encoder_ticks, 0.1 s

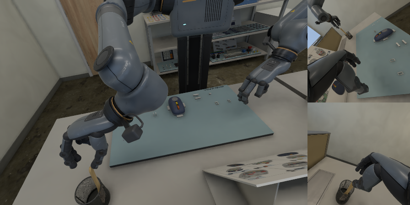R joints 86 39 -92 41 -131 86 -61, 750 -355 962, 28 -30 -91, -1 -95 31, 28, tips 17 25 124, 25 69 125, 6 69 125, -13 40 66. L joints 87 86 -114 136 64 -20 17, 450 140 885, 0 0 -100, -49 87 0, 70, tips 17 -4 124, 28 -90 125, 6 -90 124, -13 -40 67. Torso joints 638. Base. Camera 914 -142 1259, -76 -14 -63, -7 99 -14
3031,2493,997,2518,563,3029,1348,28,17,25,124,25,69,125,6,69,125,-13,40,66,3041,3030,755,3596,2778,1817,2242,70,17,-4,124,28,-90,125,6,-90,124,-13,-40,67,638,0,0,2048

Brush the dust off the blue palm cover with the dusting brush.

3027,2493,998,2518,562,3023,1351,28,17,25,124,25,69,125,6,69,125,-13,40,66,3041,3030,755,3596,2779,1817,2242,70,17,-4,124,27,-90,125,6,-91,125,-13,-40,67,638,0,0,2048
